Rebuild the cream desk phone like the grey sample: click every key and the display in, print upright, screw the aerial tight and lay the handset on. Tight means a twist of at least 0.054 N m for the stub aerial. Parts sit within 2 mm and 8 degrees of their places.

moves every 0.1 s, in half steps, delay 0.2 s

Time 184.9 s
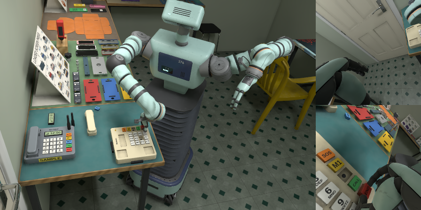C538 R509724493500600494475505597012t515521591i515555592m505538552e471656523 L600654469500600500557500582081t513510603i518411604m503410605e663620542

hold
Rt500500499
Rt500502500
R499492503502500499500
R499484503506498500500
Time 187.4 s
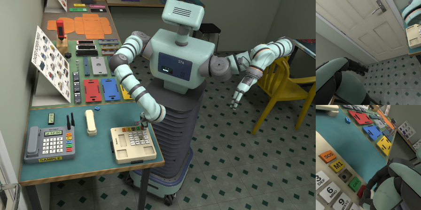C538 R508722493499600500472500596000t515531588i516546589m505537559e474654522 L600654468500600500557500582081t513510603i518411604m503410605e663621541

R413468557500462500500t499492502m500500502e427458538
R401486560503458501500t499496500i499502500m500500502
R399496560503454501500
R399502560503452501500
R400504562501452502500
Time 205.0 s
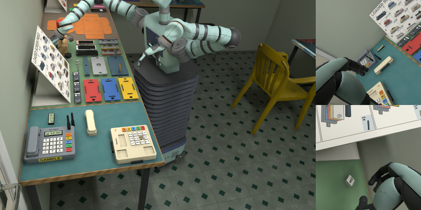C538 R352716650479595524425500434016t514520591i514559591m506537562e420640706 L509654524500600500593500537081t513510603i518411604m503410605e602620549

R480540472500486500500
R487562479499484502500
R494558491499490502500
R500540500
R503518502
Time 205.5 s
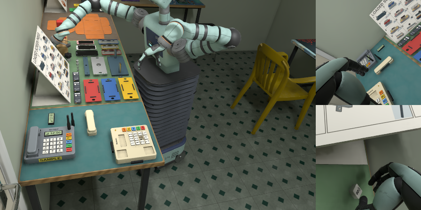C538 R348727644476595522433500426016t514520591i514559591m506537562e417647699 L509654523500600500593500537081t513510603i518411604m503410605e602620549

R503504502
hold
Rt500503500i500497500
Rt500505500i500495500
hold
Ri500495500
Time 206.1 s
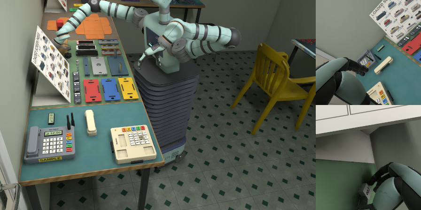C538 R348731644476595522433500426014t514521591i514558591m506537562e417651698 L509654524500600500593500537081t513510603i518411604m503410605e602620549

Ri500495500
Rt500501500i500495500
Rt500499499i500499499
Rt501503498i501496498m500500498
Rt501508496i502493495m500500497
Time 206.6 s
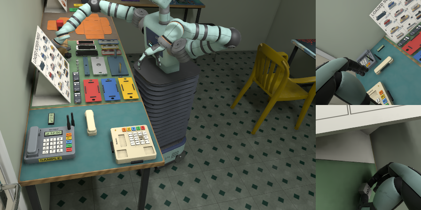C538 R348731644476595522433500426008t514524591i515552592m506537562e417651698 L509654524500600500593500537081t513510603i518411604m503410605e602620549

Rt501509496i502492496
Rt501510497i502491496m500500497
Ri501490496m500500497
hold
Ri501490495m500500497
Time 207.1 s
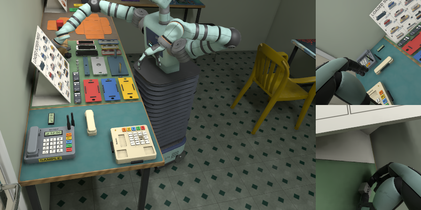C538 R348731644476595522433500426006t515525590i516552591m506537559e417651698 L509654524500600500593500537081t513510603i518411604m503410605e602620549

hold
R502494501
R502478501t501509496m500500498
R503454502
R503422502
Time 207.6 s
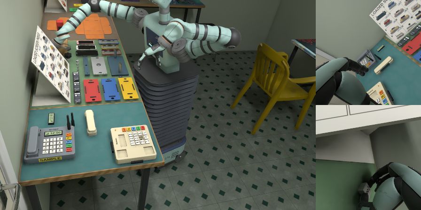C538 R348731644476595522433500426006t515525590i516551592m506537555e417650698 L509654524500600500593500537081t513510603i518411604m503410605e602620549

R502396501500502500500m500501499
R502382501501514498500
R504378501499530497500
R508378498499546497500
R513382499499558497500
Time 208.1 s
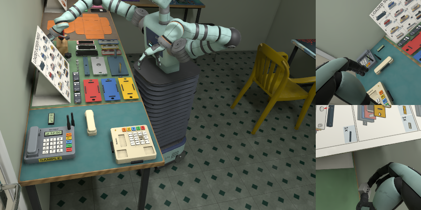C538 R348706644478595523428500431007t515525590i516551592m506538553e421636701 L509654524500600500593500537081t513510603i518411604m503410605e602620549

R517390500499560497500
R522396500499562497500e521444447
R531406501499562497500
R538412501499562497500
R544420503499562497500
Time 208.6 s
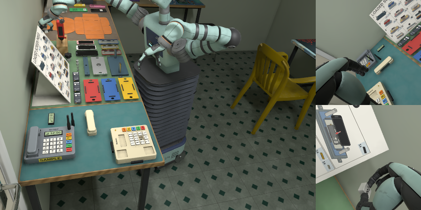C538 R353676644495596528402502478007t515525590i516551592m506538553e427620692 L509654524500600500593500537081t513510603i518411604m503410605e602620549

R551430503499562497500e520472456
R560442504498562499500e518478466
R566452506498562499500e517480471
R570464506498562499500e518480473
R573474506498562499500e515484481
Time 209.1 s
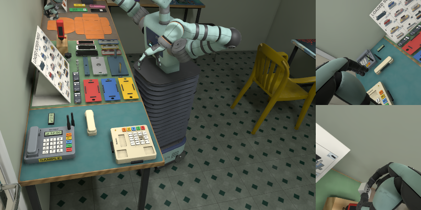C538 R365659644512596524405504530007t515526590i516551592m506538553e432612684 L509654523500600500593500537081t513510603i518411604m503410605e602620549

R576484505498562499500e513486487
R576492505497562498500
R576496505497562498500
R576498505498562499500
R575498500499562502500
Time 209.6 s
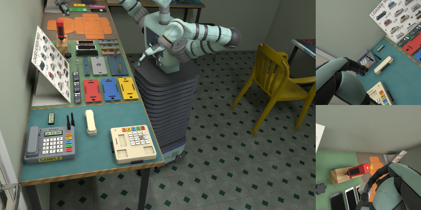C538 R388653645523597508442507581006t515526590i516551592m506538553e438605682 L509654523500600500593500537081t513510603i518411604m503410605e602620549

R575498495497562501500
R576500491497562501500
R573500484497560501500
R569498476500560500500
R564500466500562500500e488514497
